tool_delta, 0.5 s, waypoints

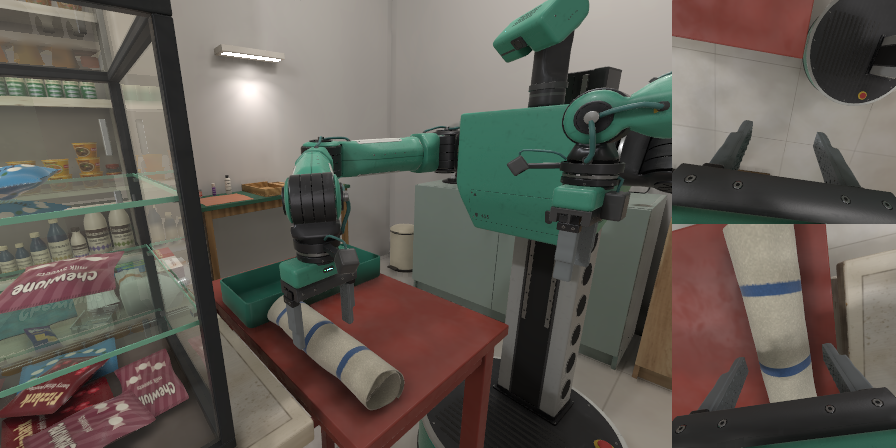R -29 291 449, 3 100 1, -79 3 -61, 85. L 348 196 444, -1 100 0, 78 1 62, 70. Camera 347, -1 26 97, 100 3 0

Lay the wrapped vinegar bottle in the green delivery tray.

R500501534497500500497 L500500500
